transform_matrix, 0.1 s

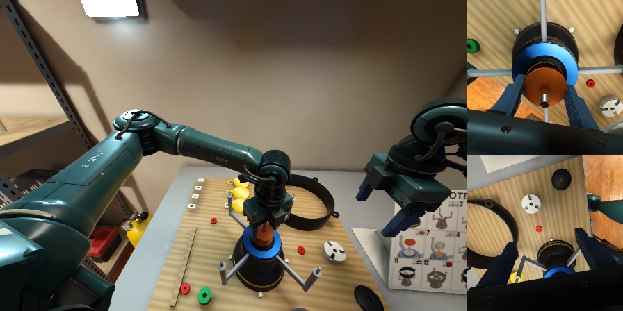R 431 -181 292, 0 0 -100, -97 -26 0, 82. L 374 44 182, 0 0 -100, 74 -68 0, 55. Base. Camera 113 32 582, 79 30 -54, 35 -94 0
right matrix: 0.256 -0.967 0.000 0.431 -0.967 -0.256 -0.002 -0.181 0.002 0.000 -1.000 0.292; gripper: 0.082
left matrix: 0.676 0.737 -0.001 0.374 0.737 -0.676 0.000 0.044 -0.001 -0.001 -1.000 0.182; gripper: 0.055
base: 0.000 0.000 0.000

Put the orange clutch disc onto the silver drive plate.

right matrix: 0.256 -0.967 0.000 0.431 -0.967 -0.256 -0.002 -0.181 0.002 0.001 -1.000 0.292
left matrix: 0.675 0.738 0.002 0.374 0.738 -0.675 0.000 0.044 0.001 0.001 -1.000 0.165; gripper: 0.047
